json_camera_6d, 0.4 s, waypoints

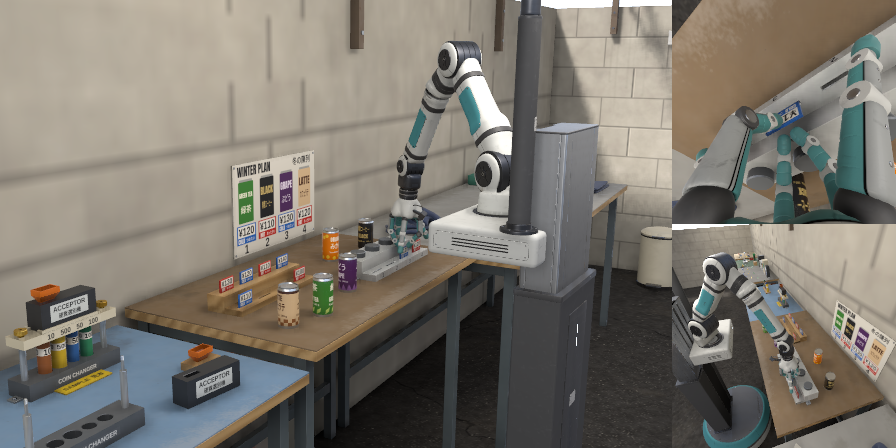R 219 60 2469, -6 96 27, -87 -18 46, 17, tips 0 -16 145, 103 -33 138, 9 13 147, -9 13 147, -102 -33 138. Base. Camera 656, 0 -98 -21
{"arm": {"position": [0.219, 0.060, 2.469], "rotation": [-0.491, 0.205, -0.847, -0.869, -0.180, 0.460], "gripper": 0.017, "thumb": [0.000, -0.016, 0.145], "index": [0.103, -0.033, 0.138], "middle": [0.009, 0.013, 0.147], "ring": [-0.009, 0.013, 0.147], "little": [-0.102, -0.033, 0.138]}, "base": [0.000, 0.000, 0.000]}

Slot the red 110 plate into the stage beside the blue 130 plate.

{"arm": {"position": [0.174, 0.025, 2.430], "rotation": [-0.491, 0.202, -0.847, -0.870, -0.168, 0.464], "gripper": 0.018, "thumb": [0.000, -0.016, 0.147], "index": [0.112, -0.037, 0.130], "middle": [0.010, 0.013, 0.147], "ring": [-0.010, 0.015, 0.147], "little": [-0.108, -0.035, 0.133]}, "base": [0.000, 0.000, 0.000]}
